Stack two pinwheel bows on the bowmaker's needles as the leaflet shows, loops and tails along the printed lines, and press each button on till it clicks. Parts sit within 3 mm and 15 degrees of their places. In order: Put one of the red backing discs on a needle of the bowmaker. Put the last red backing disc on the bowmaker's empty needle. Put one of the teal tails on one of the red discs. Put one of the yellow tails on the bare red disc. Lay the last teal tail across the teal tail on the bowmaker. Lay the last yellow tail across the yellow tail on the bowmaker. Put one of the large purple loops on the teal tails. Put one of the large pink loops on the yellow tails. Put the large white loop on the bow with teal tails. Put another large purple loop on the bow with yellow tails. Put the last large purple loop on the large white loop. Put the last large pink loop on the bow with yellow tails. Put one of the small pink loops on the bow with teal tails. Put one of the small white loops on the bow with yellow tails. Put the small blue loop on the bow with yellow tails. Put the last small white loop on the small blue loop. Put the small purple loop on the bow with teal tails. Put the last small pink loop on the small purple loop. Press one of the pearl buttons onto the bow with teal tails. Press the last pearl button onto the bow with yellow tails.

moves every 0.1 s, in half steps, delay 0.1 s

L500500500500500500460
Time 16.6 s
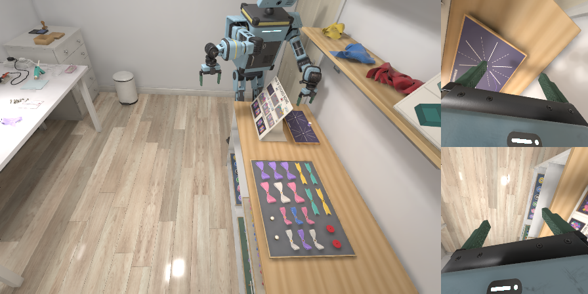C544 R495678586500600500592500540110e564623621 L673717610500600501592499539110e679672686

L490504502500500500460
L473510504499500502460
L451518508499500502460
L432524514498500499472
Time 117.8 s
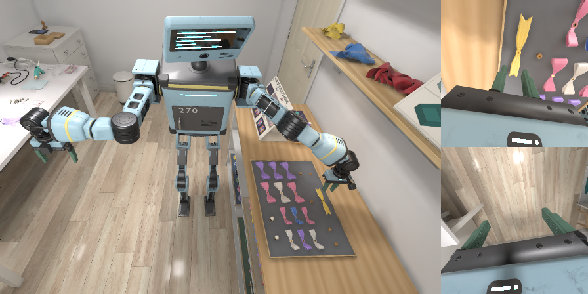C544 R343688410500600500600500507110e420638415 L653722413499600501400499496031e584638433

L499542491
L501528498
hold
hold
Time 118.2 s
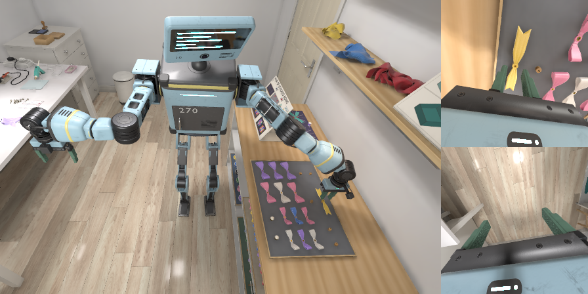C544 R343687410500600500600500507110e420638415 L652729411500600501400500494031e585643434

L500500500
hold
hold
hold
L498512499
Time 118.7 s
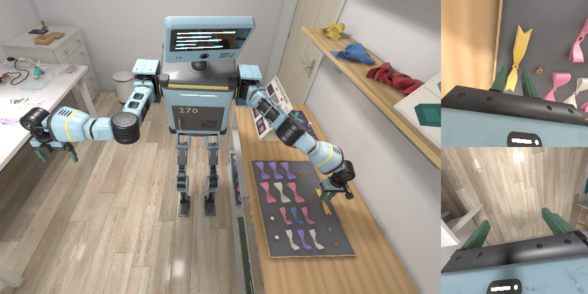C544 R343687410500600500600500507110e420638415 L652730411500600500400500494031e585644434

L496524499
L496528499
L498522499
L500512500
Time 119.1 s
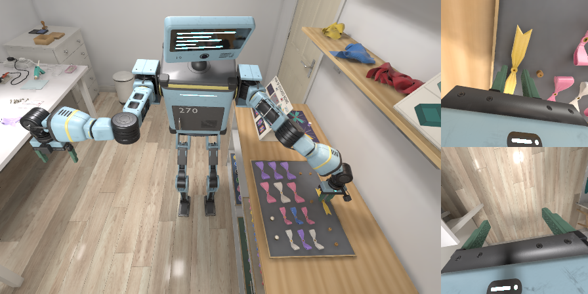C544 R343687410500600500600500507110e420638415 L652734411500600500400500494031e586647434

L502506501
hold
L500500500
L500498500500500500493
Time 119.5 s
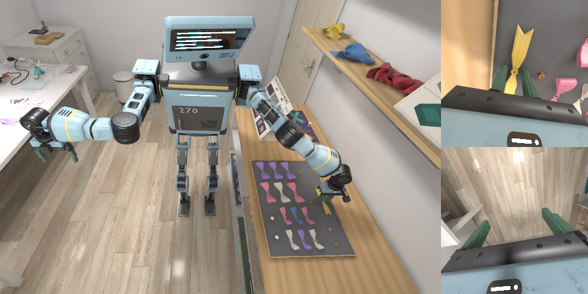C544 R343687410500600500600500507110e420638415 L652736411500600500400500494031e586648435

hold
L500500500500500500493
L500500500500500500493
L500500500500500500493
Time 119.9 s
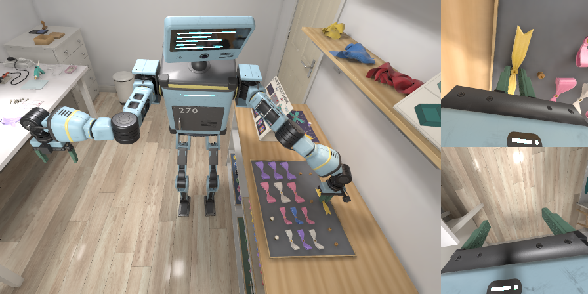C544 R343687410500600500600500507110e420638415 L652736411500600500400500494017e586648435

L500500500500500500493
hold
hold
L500500500500500500495
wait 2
L500482500
L500462500e496466494
